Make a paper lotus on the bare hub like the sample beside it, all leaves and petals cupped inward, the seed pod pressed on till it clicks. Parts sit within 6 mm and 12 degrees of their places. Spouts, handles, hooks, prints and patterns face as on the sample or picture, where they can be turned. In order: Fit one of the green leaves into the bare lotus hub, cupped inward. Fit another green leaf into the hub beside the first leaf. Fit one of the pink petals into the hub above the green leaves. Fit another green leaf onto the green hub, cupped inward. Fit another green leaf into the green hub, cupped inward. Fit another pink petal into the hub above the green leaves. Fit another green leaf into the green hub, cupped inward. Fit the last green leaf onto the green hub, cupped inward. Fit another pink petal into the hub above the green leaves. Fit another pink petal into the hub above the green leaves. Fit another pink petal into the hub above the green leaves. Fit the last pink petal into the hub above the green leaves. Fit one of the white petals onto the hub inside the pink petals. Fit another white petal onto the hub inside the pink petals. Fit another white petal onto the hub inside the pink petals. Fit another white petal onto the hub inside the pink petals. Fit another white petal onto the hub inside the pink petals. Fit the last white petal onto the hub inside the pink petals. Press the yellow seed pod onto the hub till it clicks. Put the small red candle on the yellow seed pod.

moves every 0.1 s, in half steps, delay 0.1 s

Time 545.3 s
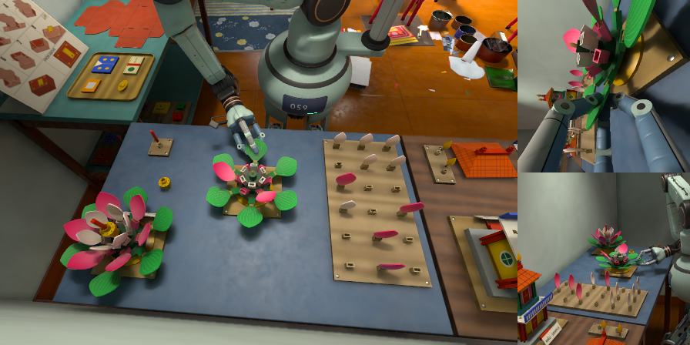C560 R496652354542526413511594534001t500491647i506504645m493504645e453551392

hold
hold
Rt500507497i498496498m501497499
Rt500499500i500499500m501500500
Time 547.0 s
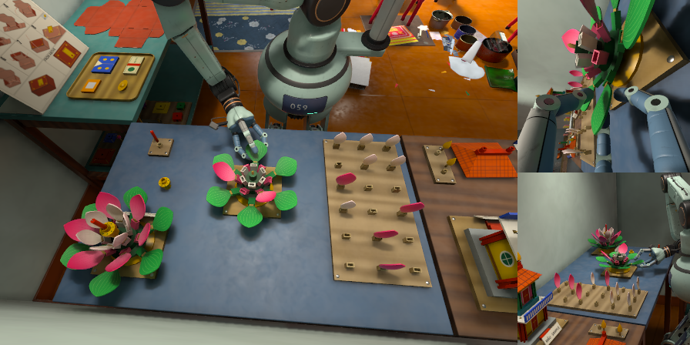C560 R496652355542526413511594534031t500476646i520512647m480512646e452552392

R500504500
R502506501
R501508503
R497504507
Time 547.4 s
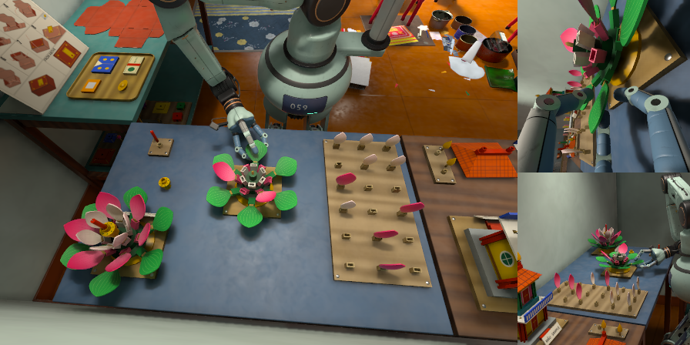C560 R496653355542526413511594534031t500476646i520512647m480512646e452553393

R493496515
R488490527
R480484539
R477478542
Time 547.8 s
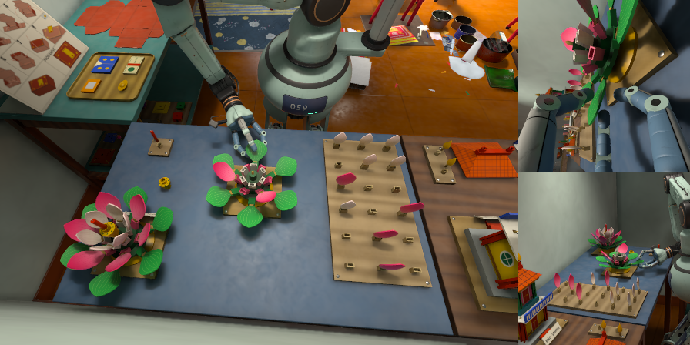C560 R494652359542526413511594534031t500476646i520512647m480512646e450551400

R482474540
R494468528503496497500
R510456511506494496500
R527448493510492491500
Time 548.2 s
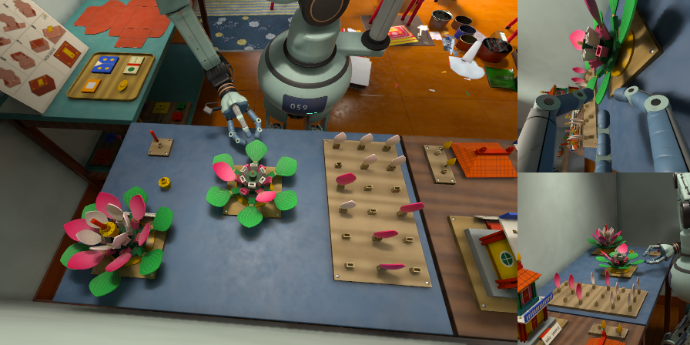C560 R491646366543527414511593535031t500476646i520512647m480512646e452542407

R541444477519486487500
R552444466524482485500
R560446459529482484500
R567452453531484485500
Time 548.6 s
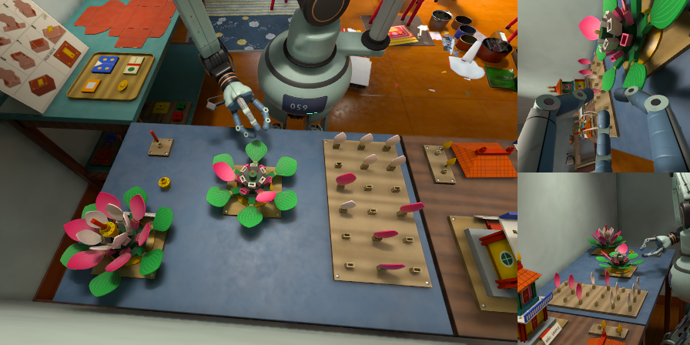C560 R501634361555535424515585550031t500476646i520512647m480512646e466523394

R570460450531484485500
R574466447533484486500
R575472444534486489500
R581478440534488493500
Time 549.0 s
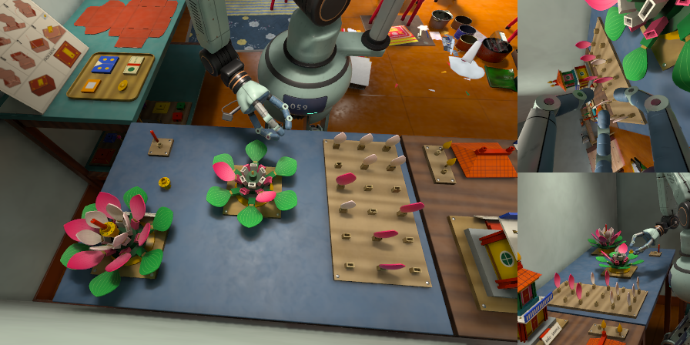C560 R519626349568547444515566574031t500476646i520512647m480512646e487510380

R584484439536488494500
R588490436535490496500
R590498435534492498500
R590504435533494499500
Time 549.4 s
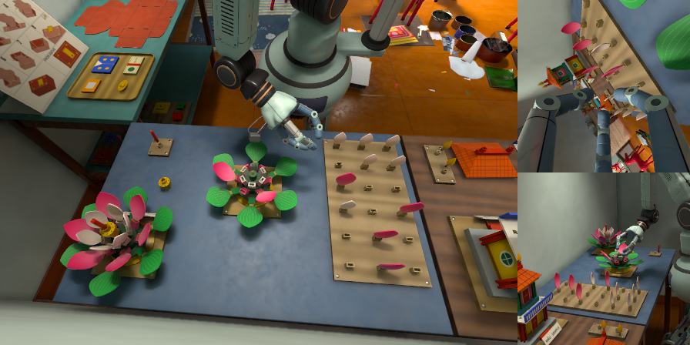C560 R536624338573556461511547588031t500476646i520512647m480512646e508503372

R589512437532494501500
R590518440530496502500
R590524440530498502500
R590530441529500504500
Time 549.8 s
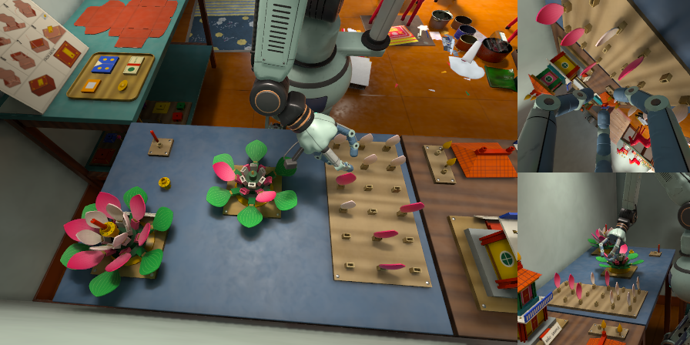C560 R558628324574565481506521598031t500476646i520512647m480512646e523505364

R588534445524502504500
R592540447523504503500
R587544451521504503500
R582548458516504503500
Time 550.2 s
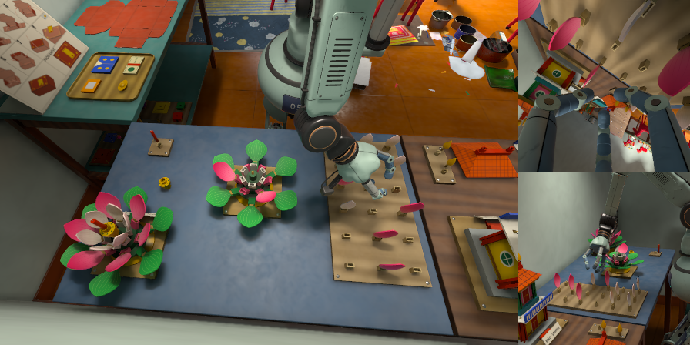C560 R575635314571569491507506600031t500476646i520512647m480512646e535513354

R570550470510502502500
R558550482
R546546490500502500500
R533536495
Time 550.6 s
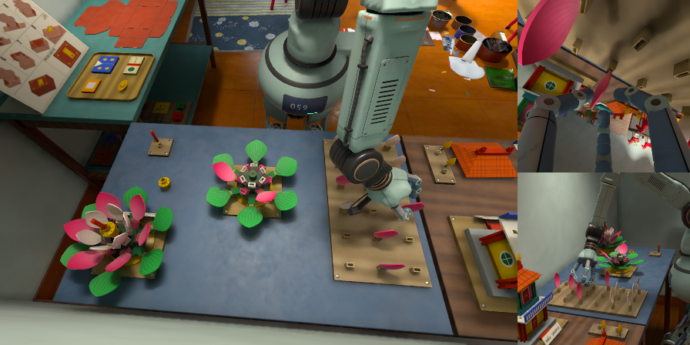C560 R590645308570571496507499600031t500476646i520512647m480512646e543522346

R525526498
R513516499
R504506500
hold
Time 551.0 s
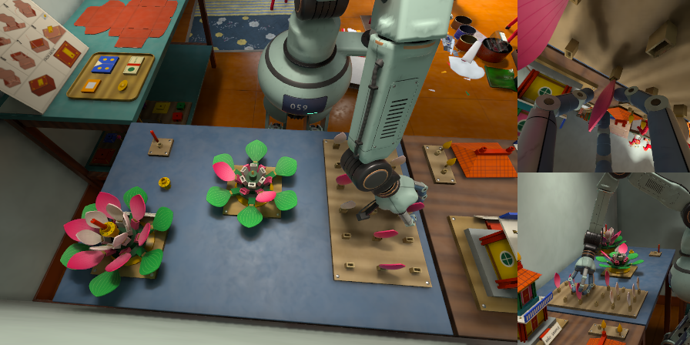C560 R595650308570571495508499600031t500476646i520512647m480512646e545525344

hold
Rt500504500i496497500m504498500
hold
Rt500504500i496497500m504498500
Rt500504500i495498500m504498500
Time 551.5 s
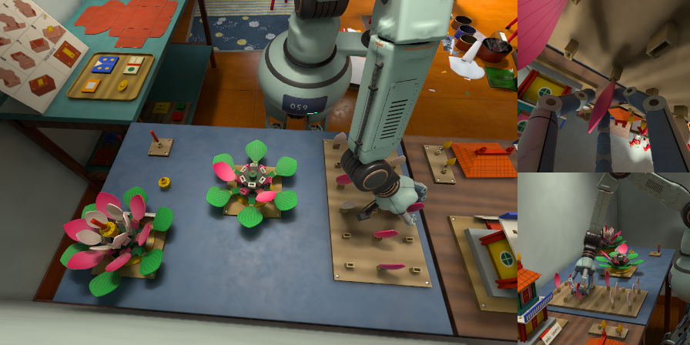C560 R595650308570571495508499600024t500480646i518510647m483510646e545525344

Rt500504500i495498500m504498500
Rt500504500i495498500m504498500
Rt500504500i495497500m504497500
Rt500504500i496497500m504497500
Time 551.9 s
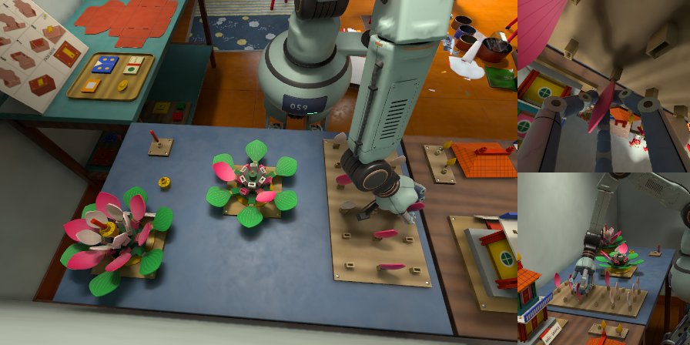C560 R594650308570571495508499600014t500484646i512508647m487508647e545525344

Rt500504500i495497500m504497500
Ri495497500m504497500
Rt500499500i495497500m505497500
Ri495496500m505497500
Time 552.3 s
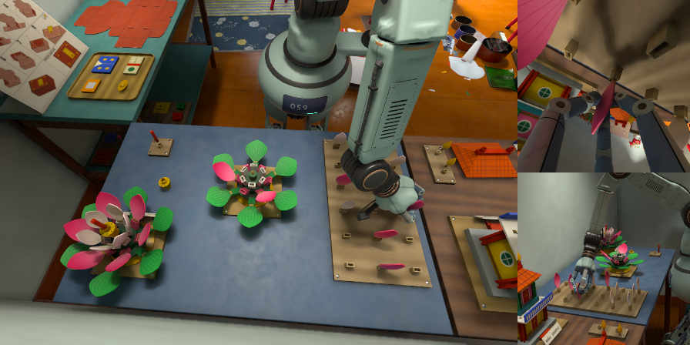C560 R594650308570571495508499600005t500487647i507505647m491505647e545525344

Rt500502499i498498498m502499499
Rt500507497i494496495m505497496
Rt500510496i490494492m509495493
Rt500510495i488493492m511494492
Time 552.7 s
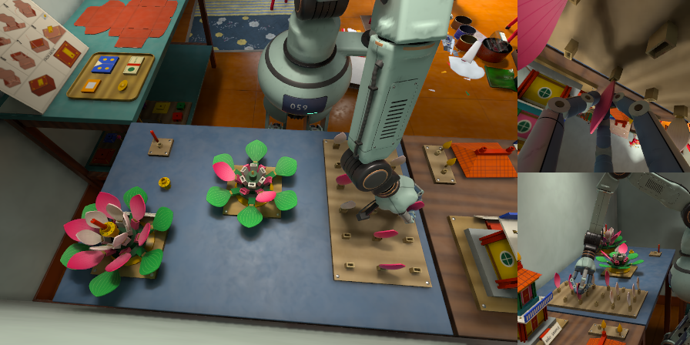C560 R595650308570571495508499600002t500488646i505504646m493504646e545525344

Rm510494494
R500502500t500509496m510494494
hold
hold
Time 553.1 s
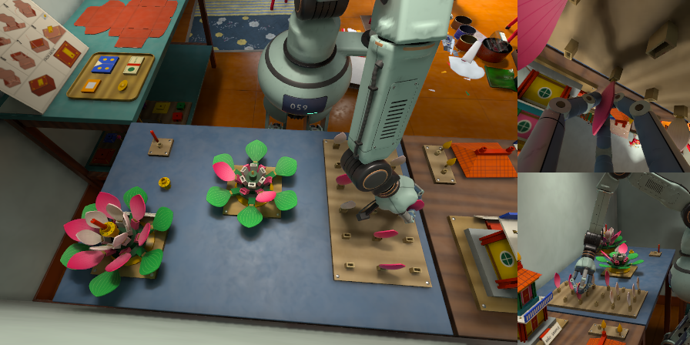C560 R595650308570571495508499600001t500488646i505504646m494504646e545525344

hold
hold
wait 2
R500496500
R500486500
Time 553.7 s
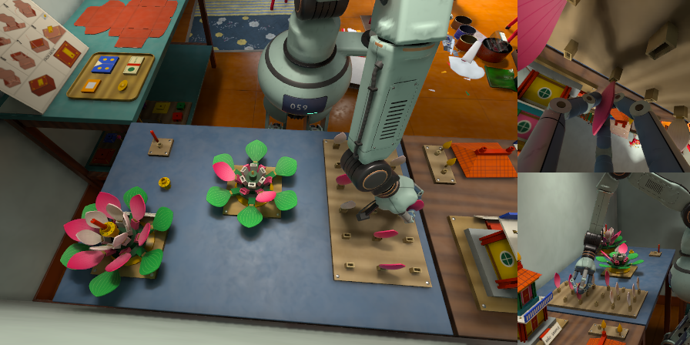C560 R595650308570571495508499600001t500488646i505504646m494504646e545525344

R500470500
R497458501500498500500
R487452505501492503500
R473454507502482505500
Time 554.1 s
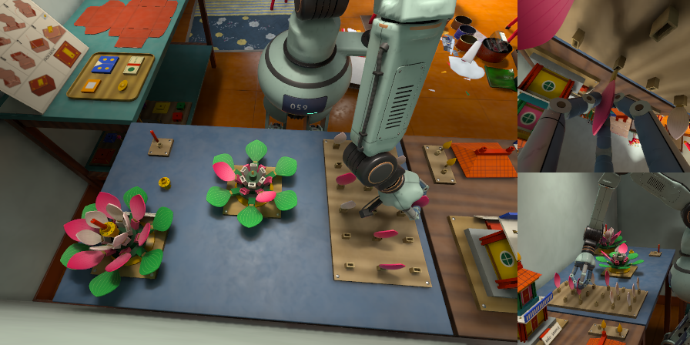C560 R593642308570571497506499600001t500488646i505504646m494504646e544519349

R465460511505474509500
R462468512506468511500
R462478512508466512500
R462482512507464514500
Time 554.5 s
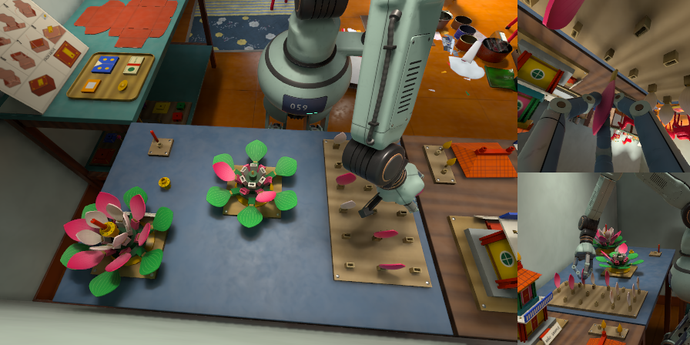C560 R585635311563576514484495599001t500488646i505504646m494504646e541515352

R462484512507464514500
R459484513507462514500
R459488514507462514500
R460490515507464514500
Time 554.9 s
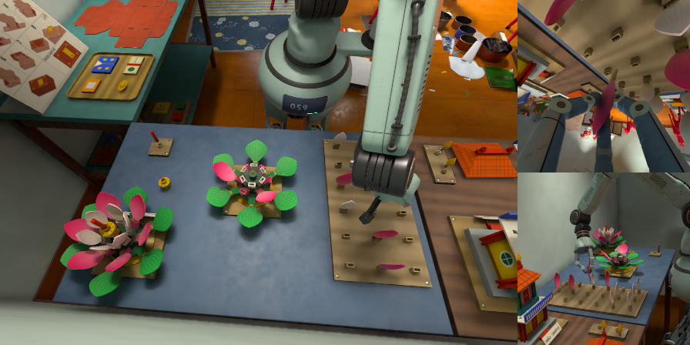C560 R576632315549581533459488590001t500488646i505504646m494504646e541516351

R460492515507464514500
R460492515508464512500
R462494516508464512500
R462496516507464514500
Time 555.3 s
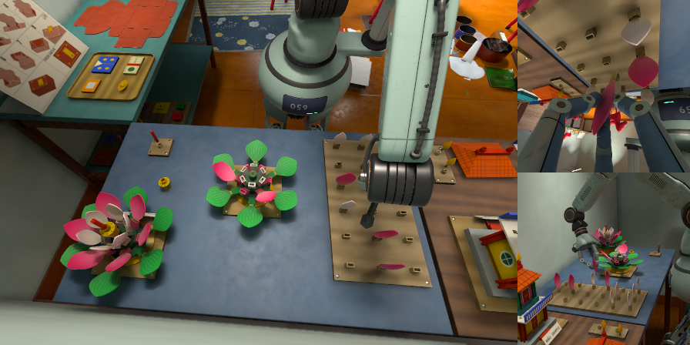C560 R567630318531582548438479576001t500488646i505504646m494504646e542517350

R462496516507464514500
R462496516507464514500
R461498518507464514500
R461498518507464514500
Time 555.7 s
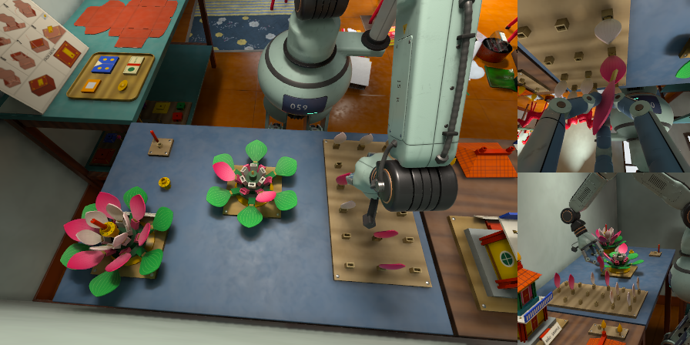C560 R558629322508581557423469555001t500488646i505504646m494504646e545518349

R462500516507464514500
R461500518507464514500
R461500520507464514500
R463502519505464513500
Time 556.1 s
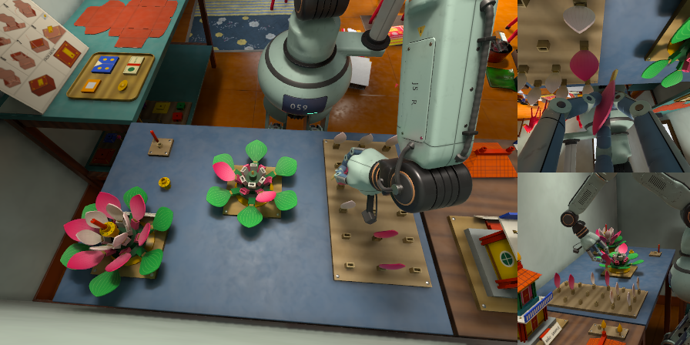C560 R549629326485578560415458532001t500488646i505504646m494504646e548518350

R461504520505462513500
R463502519507464514500
R462502520507464514500
R462504520507464514500
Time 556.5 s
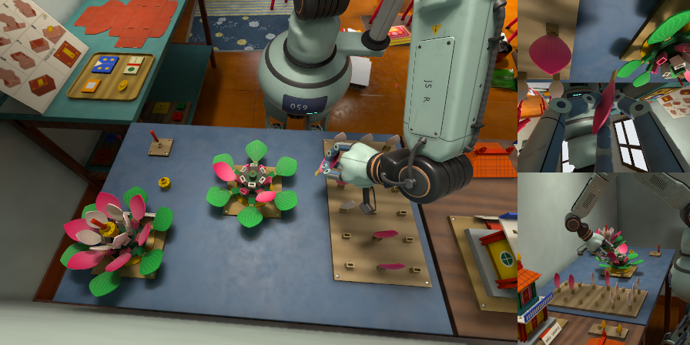C560 R540629331461573556414449506001t500488646i505504646m494504646e551518351

R462504520505464513500
R462506522505464513500
R462506522505464513500
R462506520505464513500
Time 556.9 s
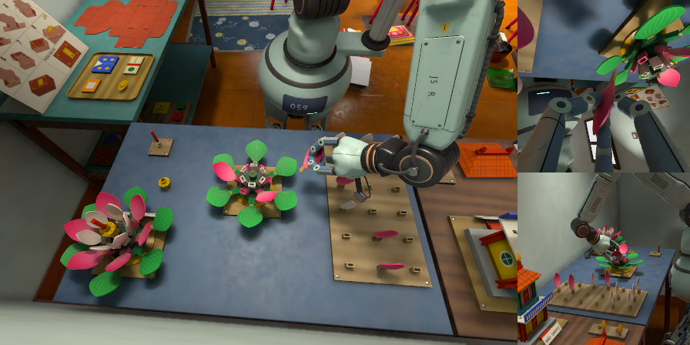C560 R529630336438565544422441478001t500488646i505504646m494504646e553516352

R462506522507464514500
R463506525507464514500
R463508525505464513500
R463508523505466513500
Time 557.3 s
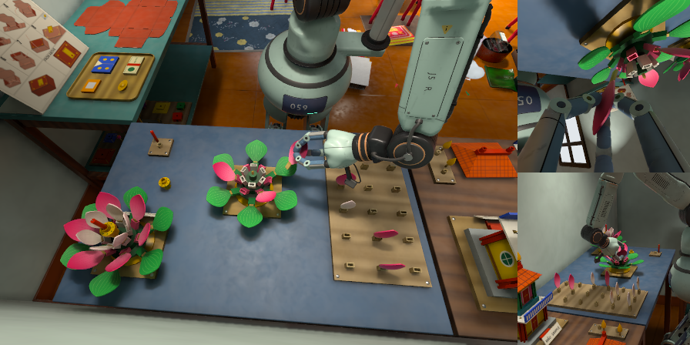C560 R522631340424557530435436459001t500488646i505504646m494504646e556516353

R463508525505466513500
R460508526505464513500
R459508528506468511500
R458510530505476509500
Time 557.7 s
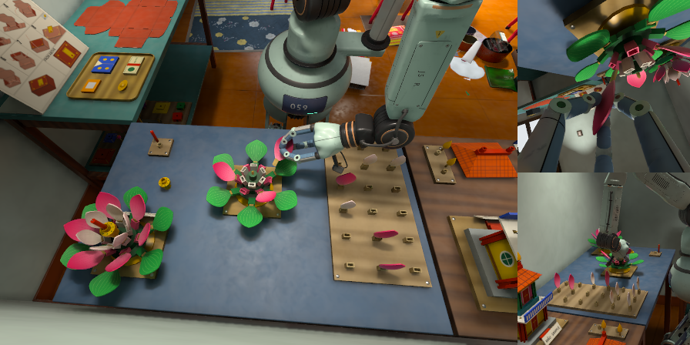C560 R513633345414549512454433442001t500488646i505504646m494504646e558517353

R463512523502486505500
R475512511501494503500
R488510503
R496504500
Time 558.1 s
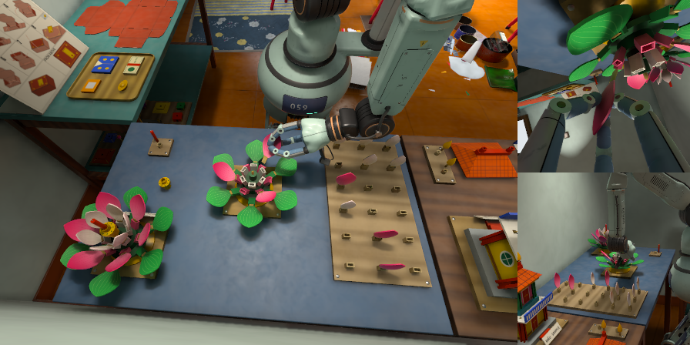C560 R507635348412547507460433438001t500488646i505504646m494504646e556519351

hold
hold
R501500498500498496500
R500502496499496493500
R498504495499498493500
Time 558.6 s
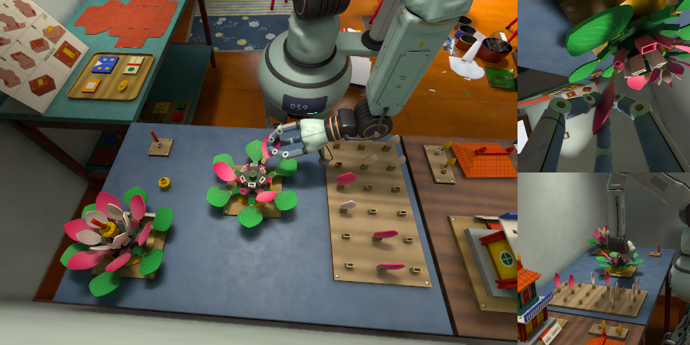C560 R507635347413548506459433438001t500488646i505504646m494504646e556518351

R497506497498498495500
R496508494
R496510494
R494512493
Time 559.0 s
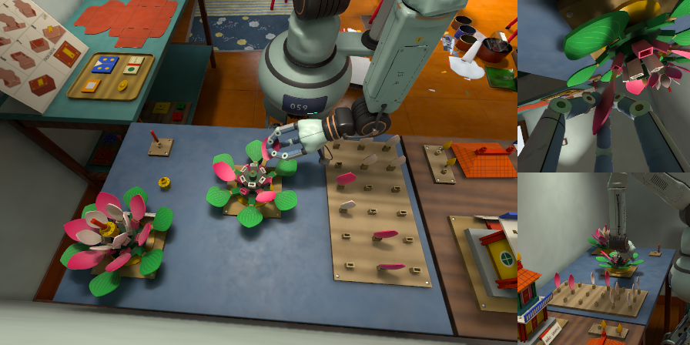C560 R506637346414551504458434438001t500488646i505504646m494504646e554519351

R495512491
R495512491
R494512493
R495508496
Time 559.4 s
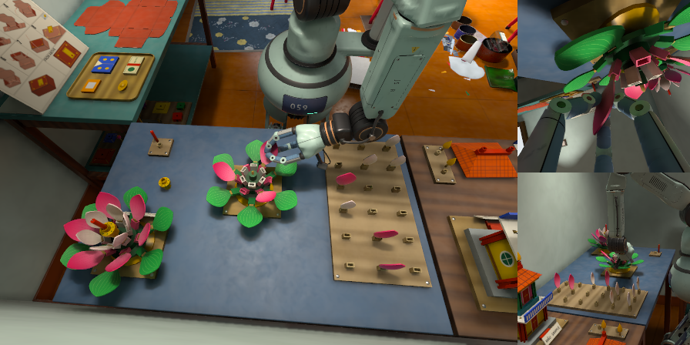C560 R505640345414551504458434438001t500488646i505504646m494504646e554521349

R499504497
hold
hold
Ri490493493
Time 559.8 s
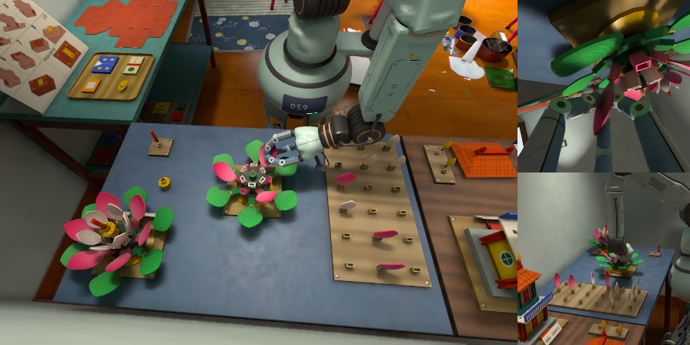C560 R505640344414551504458434438001t500488646i505504646m494504646e554522348

Rt500504497i495496495m505497496
Rt500497499i505502499m496502499
Rt500492500i512506500m489506500
Rt500491501i512506501m489506501
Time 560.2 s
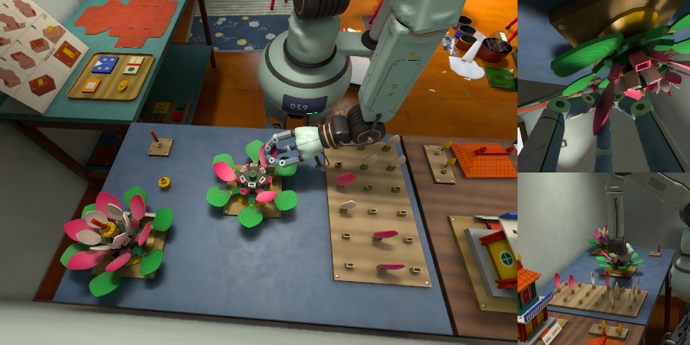C560 R505640344414551504458434438005t500486646i507505645m492505645e554522348

hold
Rt500498500m496502501
hold
hold
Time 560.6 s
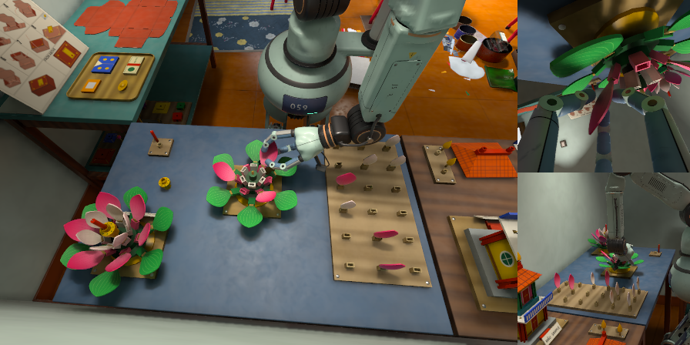C560 R505640344414551504458434438025t500479646i518511646m482510646e554522348

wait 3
R504500502
R511496500
R520488500
R532476497
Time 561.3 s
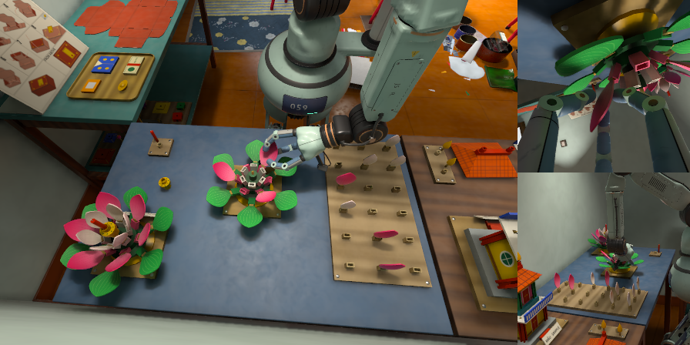C560 R507639344414551504458434438025t500479646i518511646m482510646e555521349

R546468494
R558462487503498497500
R568458480506494492500
R574458467510486483500
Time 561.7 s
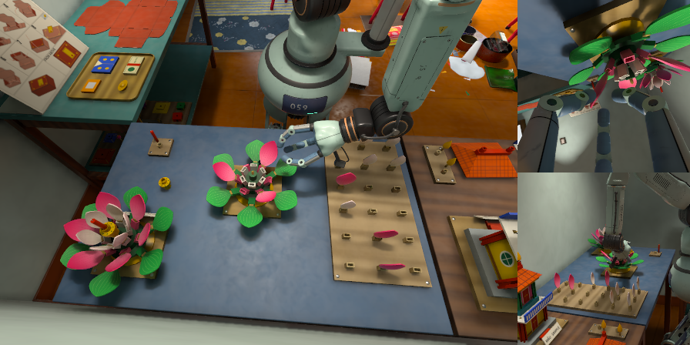C560 R521630340416555502457437435025t500479646i518511646m482510646e560513357

R576462457515480476500
R575466450516478474500
R573468445515476472500
R570472441515476472500
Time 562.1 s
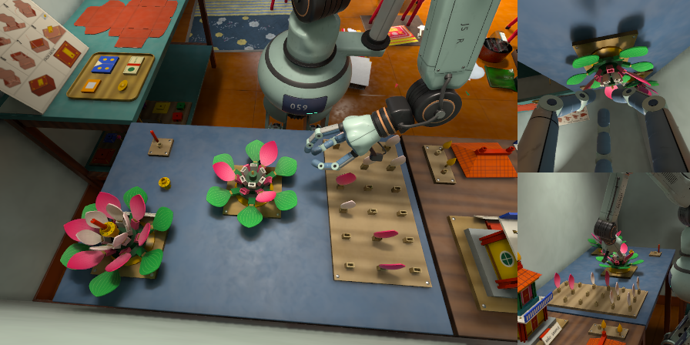C560 R536624331427569497458452423025t500479646i518511646m482510646e560504367

R569476439517476472500
R568482436517476472500
R569486432515476472500
R568490432515476472500
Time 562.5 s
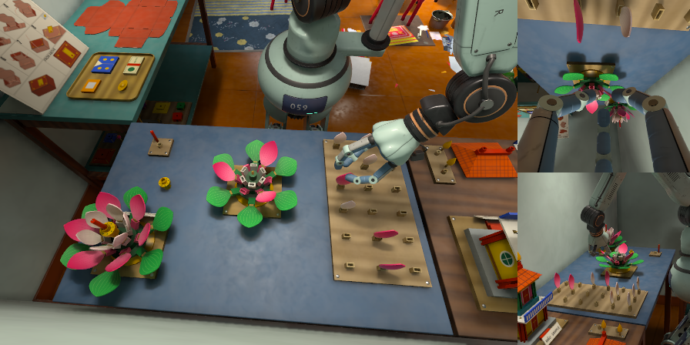C560 R551620317444583494465470411025t500479646i518511646m482510646e558502369

R565496433515476472500
R564506430515476472500
R562514429515476472500
R558526429515476472500
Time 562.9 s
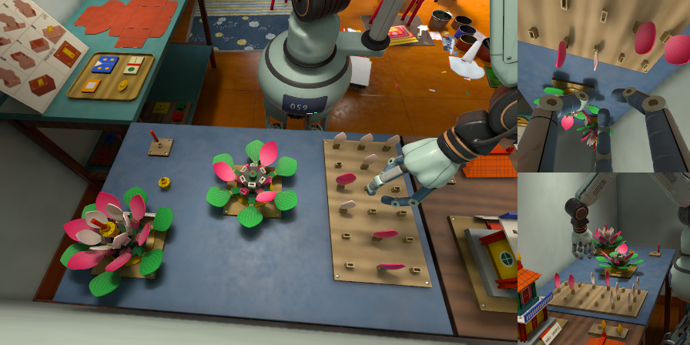C560 R568622300466594497478489403025t500479646i518511646m482510646e559507363

R552538433514476473500
R540550444512478477500
R530560457509482480500
R513568475506490487500
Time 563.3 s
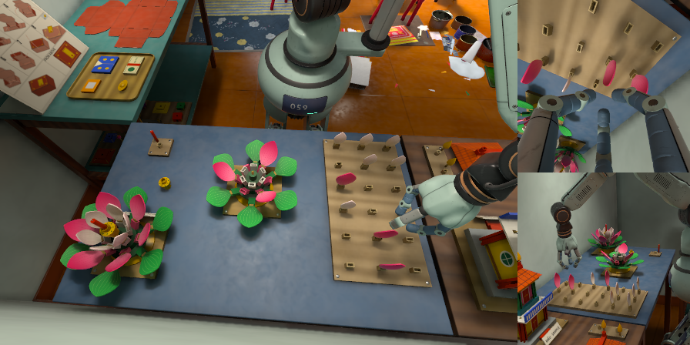C560 R576632289480598501490499400025t500479646i518511646m482510646e561518353

R498572490
R492568499
R491558500
R491544500
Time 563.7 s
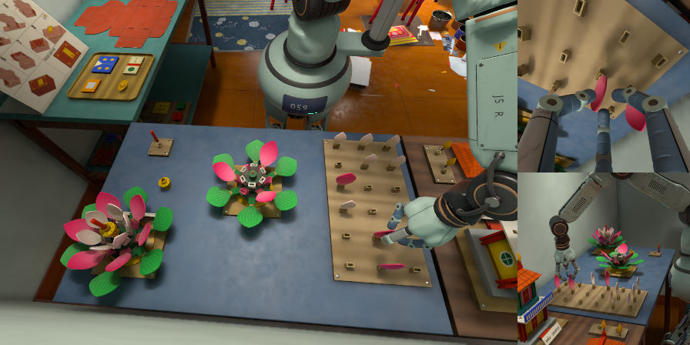C560 R575647288482598502492501400025t500479646i518511646m482510646e562526347

R493530501
hold
R499504502
R500500500
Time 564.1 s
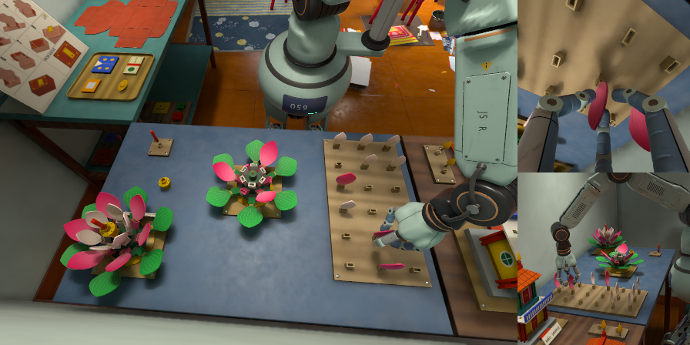C560 R574650288482598502492501400025t500479646i518511646m482510646e562528346

hold
Rt500504500i496498500m504498500
hold
R499500502t500504500i496498500m504498500
R499500502501498498500t500504500i496497500m504498500
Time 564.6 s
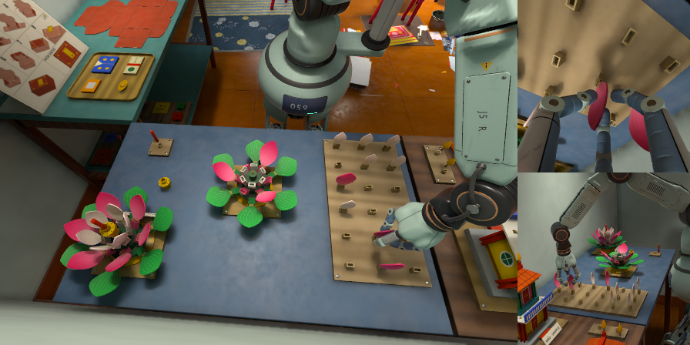C560 R574650288482598502492501400019t500483646i515509647m485509646e562528346

R501500503t500504500i496497500m504498500
Rt500504500i496497500m504497500
R501500503t500504500i495497500m504497500
Rt500504500i495498500m504497500
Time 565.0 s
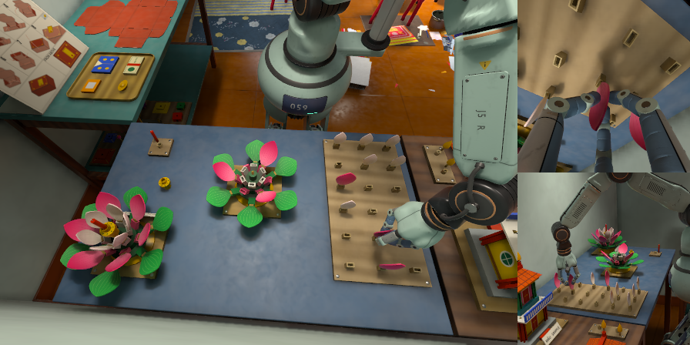C560 R574650289483599502493501400009t500488646i511506647m489506647e562528346

R499498502t500504501i495497500m505498500
R499488502t500499500i495497500m501500500
R499478502t500502498i497497497m503498497
R497464501t500506496i493495495m507495495
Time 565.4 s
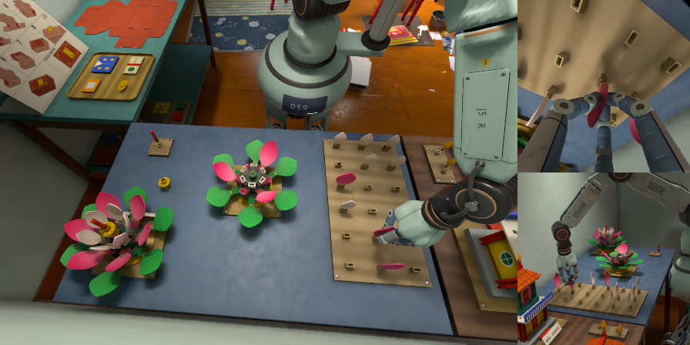C560 R574648289483599502493501400003t500488647i507504648m492505647e561526347

R494454504501496503500t500510495i491494493m511493493
R482454512506486507500
R470462517511476509500
R463472523514470513500
